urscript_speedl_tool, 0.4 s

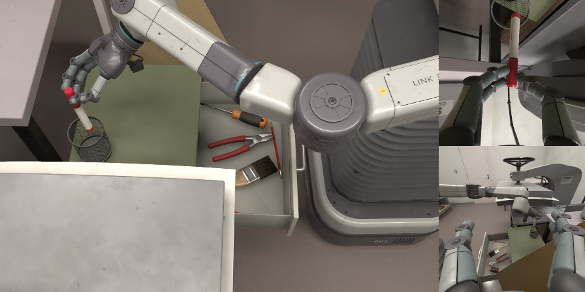R -30 533 886, -17 14 -98, -99 -3 17, 126, tips 0 -75 146, 12 74 147, -12 74 147. L -291 766 529, -72 59 -37, 40 -8 -91, 12, tips 0 16 145, 12 -12 146, -12 -16 146. Camera 1157, 0 88 47, 100 0 0

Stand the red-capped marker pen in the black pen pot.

speedl(in_tool([0.000, 0.000, 0.000, 0.00, 0.00, 0.00]), a=5) # right
rq_move(0) # right
set_thumb([0.000, 0.000, 0.000]) # right
set_index([0.000, 0.000, 0.000]) # right
set_middle([0.000, 0.000, 0.000]) # right
speedl(in_tool([-0.014, 0.002, 0.013, 0.04, -0.04, -0.20]), a=5) # left
rq_move(254) # left
set_thumb([0.000, 0.000, 0.000]) # left
set_index([0.000, 0.000, 0.000]) # left
set_middle([0.000, 0.000, 0.000]) # left
